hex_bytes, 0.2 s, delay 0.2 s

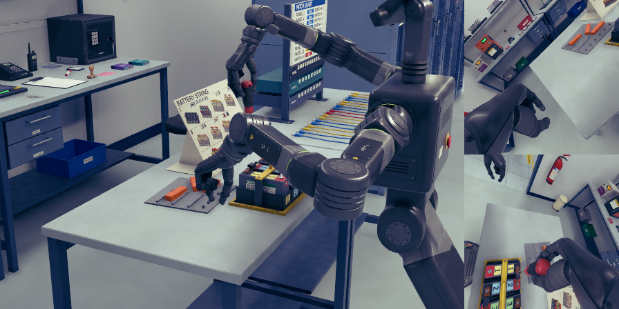R 46 426 1921, 23 97 9, -85 25 -47, 26, tips 16 27 125, 22 69 128, 3 66 129, -10 42 57, -22 41 52. L -35 590 1453, 0 100 0, 81 0 -58, 6, tips 16 -32 124, 16 -62 126, 6 -43 74, -10 -40 66, -22 -39 59. Base. Camera 792, 0 31 95, 100 0 0

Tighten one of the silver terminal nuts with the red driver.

8028137FE800800800E338008008008008008008008008008008008008008008007F07FA808800800800EF7800800800800800800800800800800800800800800800800800800
